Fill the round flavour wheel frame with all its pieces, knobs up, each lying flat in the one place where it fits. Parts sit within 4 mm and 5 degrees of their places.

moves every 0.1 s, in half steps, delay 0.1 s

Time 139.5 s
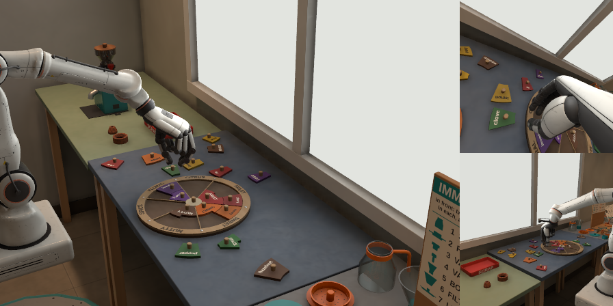C526 R450711680499600499600501498017t521547677i534586678m509586678r486559591l470554583e336613620

R508492600502490499500l500501502
R508498600502488499500r500499501
R507502602504488499500r500499501
R507508602504488500500r500499501
R509512602503490501500r500499501
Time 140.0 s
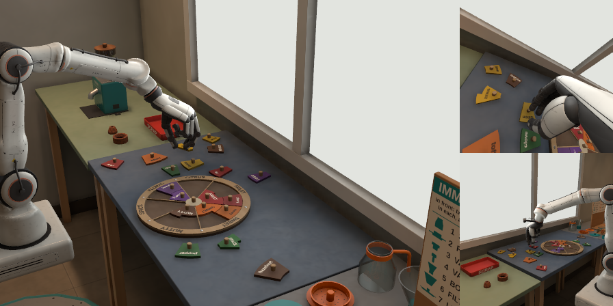C526 R452711708499600499600501509017t521547677i534586678m509585678r486558593l469555585e348615632

R507514598502490499500
R507512596504488499500
R506512583504490499500
R506516566504494499500
R504518539504496499500
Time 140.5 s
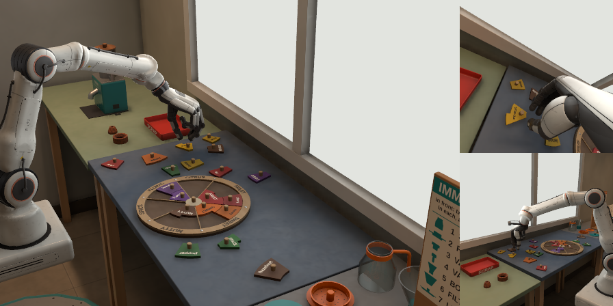C526 R454715732499600498599501517017t521548677i534586678m509585678r486557594l470555585e358621646

R502516516
R501510504
hold
hold
R499496496
